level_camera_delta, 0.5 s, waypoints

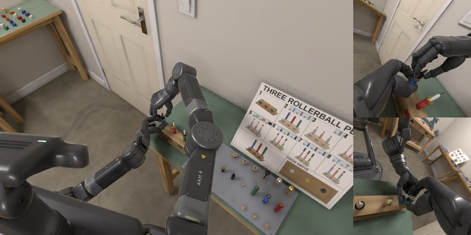R -96 766 601, 0 100 0, -96 0 -29, 18, tips 15 30 124, 24 63 125, 6 64 125, -10 40 66, -22 40 59. L -98 809 599, 79 31 52, 55 0 -83, 10, tips 15 -33 124, 23 -57 125, 6 -59 125, -10 -43 56, -22 -42 51. Base. Camera 868, -4 79 61, 100 5 0

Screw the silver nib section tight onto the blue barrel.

R500499500500503499491t500504500i500495500m500495500r500500499l500499499 L500500500500500500490t501491497i499504498m499507497r500500500l500500500 B500500500
